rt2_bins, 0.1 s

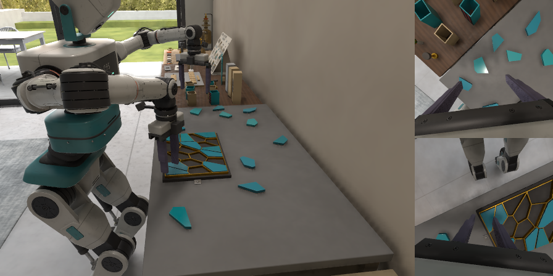R 378 -150 58, 1 0 -100, 37 93 0, 51. L 390 421 141, 0 -1 -100, 93 -37 0, 128. Base. Camera 573 -956 568, -8 89 -45, 100 9 0

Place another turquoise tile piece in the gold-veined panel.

0 134 110 129 128 127 107 123 128 128 128 128 128 128 0 128 128 128
